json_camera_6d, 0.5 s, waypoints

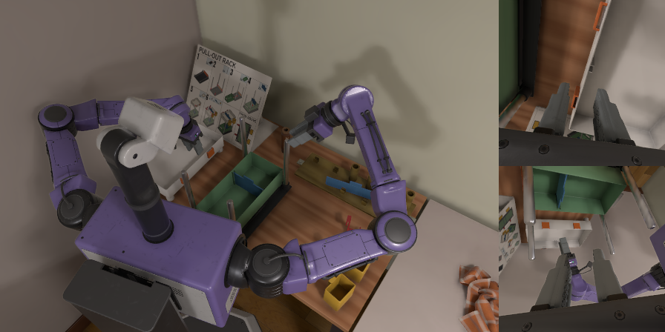R 129 -81 1126, -66 40 64, -19 73 -65, 30. L -194 -63 1408, 18 55 82, -84 -35 42, 32. Base. Camera 1186, -5 -63 -77
{"right": {"position": [0.129, -0.081, 1.126], "rotation": [0.725, 0.554, 0.408, -0.191, 0.732, -0.654], "gripper": 0.030}, "left": {"position": [-0.194, -0.063, 1.408], "rotation": [-0.519, 0.759, -0.393, -0.836, -0.354, 0.420], "gripper": 0.032}, "base": [0.000, 0.000, 0.000]}

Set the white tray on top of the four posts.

{"right": {"position": [0.128, -0.081, 1.127], "rotation": [0.726, 0.554, 0.407, -0.190, 0.731, -0.656], "gripper": 0.030}, "left": {"position": [-0.178, -0.015, 1.496], "rotation": [-0.574, 0.744, -0.342, -0.804, -0.435, 0.405], "gripper": 0.032}, "base": [0.000, 0.000, 0.000]}
